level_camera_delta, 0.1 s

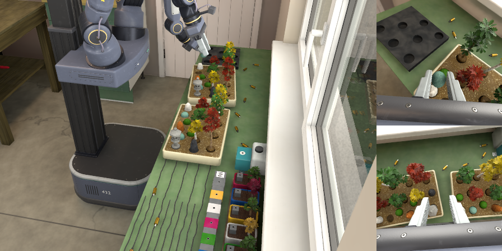R 75 637 1354, 41 91 -8, -20 0 -98, 37. L 77 787 1648, 62 72 31, 51 -7 -86, 26. Base. Camera 917, 0 60 80, 100 -1 0

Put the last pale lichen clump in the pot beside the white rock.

R500500500 L481520461502488509499 B500500500
